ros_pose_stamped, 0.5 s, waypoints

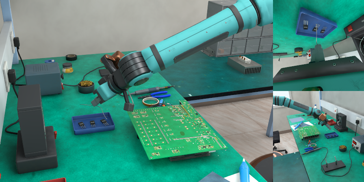R 847 -240 97, 45 -55 -70, 77 63 0, 0. Camera 1001 706 582, -27 -86 -42, -96 30 1
pose: {position: {x: 0.8468, y: -0.2397, z: 0.0970}, orientation: {x: 0.395, y: 0.833, z: -0.165, w: 0.350}}
gripper: {position: 0.0000}

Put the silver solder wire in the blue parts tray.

pose: {position: {x: 0.8501, y: -0.2460, z: 0.0570}, orientation: {x: 0.395, y: 0.833, z: -0.165, w: 0.350}}
gripper: {position: 0.0002}
